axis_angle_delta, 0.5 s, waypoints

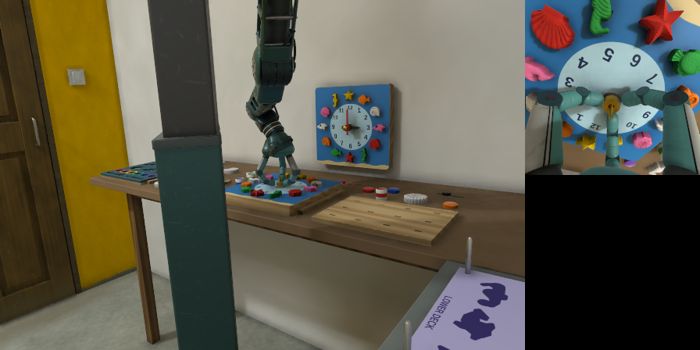R 106 371 35, 0 0 -100, -64 77 0, 29, tips 0 -23 136, 20 12 136, -20 11 136. Base. Camera -71 -733 325, 11 97 -22, 99 -13 -6

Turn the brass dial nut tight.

position: 0.0 -0.2 0.0; rotation: 0.00 0.00 1.00 60.9; gripper: 2.9; thumb: 0.0 0.0 0.0; index: 0.0 0.0 0.0; middle: 0.0 0.0 0.0
base: 0.0 0.0 0.0
